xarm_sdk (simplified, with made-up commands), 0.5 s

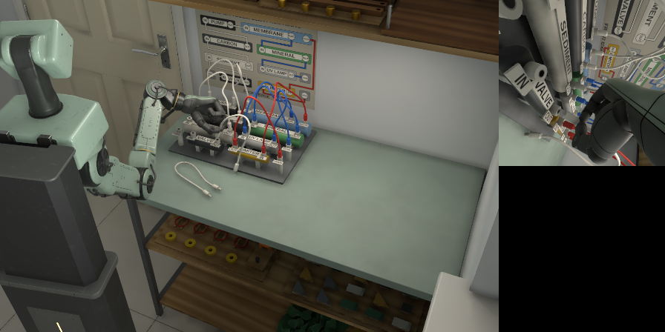R 663 -175 129, -48 -75 -47, 86 -49 -9, 0, tips 24 46 129, 25 63 131, 8 55 75, -14 52 67. Base. Camera -783 -624 1249, 74 18 -65, 21 -98 -4
arm.set_servo_cartesian([662.6, -175.3, 129.3, -168.9, 61.7, 70.0])
arm.set_gripper_position(0)
arm.move_thumb(23.7, 45.9, 129.5)
arm.move_index(25.1, 62.7, 131.1)
arm.move_middle(8.3, 54.6, 75.1)
arm.move_ring(-14.2, 51.6, 66.9)
base.move(0.0, 0.0, 0.0)

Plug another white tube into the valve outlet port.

arm.set_servo_cartesian([660.2, -182.4, 125.2, -169.0, 61.6, 70.0])
arm.move_thumb(23.8, 58.3, 123.0)
arm.move_index(27.5, 51.5, 124.5)
arm.move_middle(8.3, 54.6, 75.2)
arm.move_ring(-14.2, 51.5, 67.0)
base.move(0.2, 0.0, 0.0)
